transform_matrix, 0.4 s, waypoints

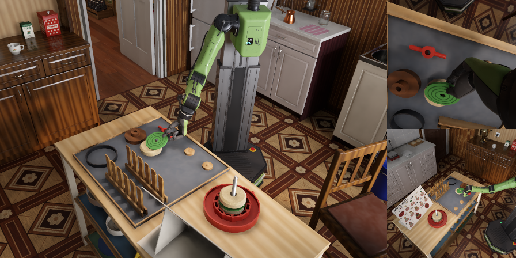R 552 -498 77, 23 -85 -47, -12 45 -88, 0, tips 15 37 124, 25 52 125, 8 54 125, -10 41 59. Base. Camera 1865 -542 1093, -80 11 -59, 11 99 3
matrix: -0.967 -0.118 0.227 0.552 -0.256 0.453 -0.854 -0.498 -0.002 -0.884 -0.468 0.077; gripper: 0.000; thumb: 0.015 0.037 0.124; index: 0.025 0.052 0.125; middle: 0.008 0.054 0.125; ring: -0.010 0.041 0.059
base: 0.000 0.000 0.000

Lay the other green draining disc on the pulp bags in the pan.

matrix: -0.968 -0.116 0.221 0.552 -0.249 0.453 -0.856 -0.497 -0.001 -0.884 -0.468 0.091; thumb: 0.019 0.065 0.112; index: 0.020 0.040 0.119; middle: 0.005 0.041 0.118; ring: -0.010 0.042 0.056
base: 0.000 0.000 0.001
